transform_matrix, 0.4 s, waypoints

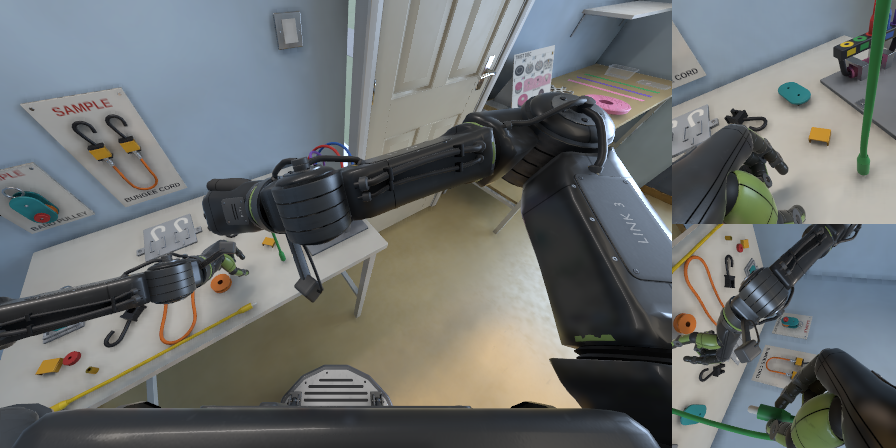R 372 159 1103, 77 18 -61, -23 97 -1, 4, tips 15 32 125, 16 57 125, 7 45 63, -10 43 56, -22 42 51. L 407 256 852, 16 -34 -93, -91 -42 -1, 22, tips 15 -21 124, 15 -73 125, 6 -44 74, -10 -41 66, -21 -39 60. Base. Head 0 50. Camera 99 3 1392, 64 0 -77, 0 -100 0
right matrix: -0.593 -0.231 0.772 0.372 -0.146 0.973 0.179 0.159 -0.792 -0.006 -0.610 1.103; gripper: 0.004; thumb: 0.015 0.032 0.125; index: 0.016 0.057 0.125; middle: 0.007 0.045 0.063; ring: -0.010 0.043 0.056; little: -0.022 0.042 0.051
left matrix: 0.392 -0.905 0.165 0.407 -0.839 -0.425 -0.340 0.256 0.377 -0.005 -0.926 0.852; gripper: 0.022; thumb: 0.015 -0.021 0.124; index: 0.015 -0.073 0.125; middle: 0.006 -0.044 0.074; ring: -0.010 -0.041 0.066; little: -0.021 -0.039 0.060
base: 0.000 0.000 0.000
head: 0.000 0.874

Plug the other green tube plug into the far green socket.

right matrix: -0.592 -0.231 0.772 0.371 -0.146 0.973 0.179 0.159 -0.793 -0.007 -0.610 1.104; gripper: 0.000; thumb: 0.016 0.045 0.121; index: 0.018 0.044 0.121; middle: 0.006 0.044 0.064; ring: -0.011 0.042 0.056
left matrix: 0.392 -0.905 0.164 0.423 -0.839 -0.425 -0.340 0.230 0.377 -0.005 -0.926 0.840; gripper: 0.016; thumb: 0.015 -0.025 0.124; index: 0.015 -0.069 0.125; ring: -0.010 -0.041 0.065; little: -0.021 -0.039 0.059
base: 0.000 0.000 -0.001
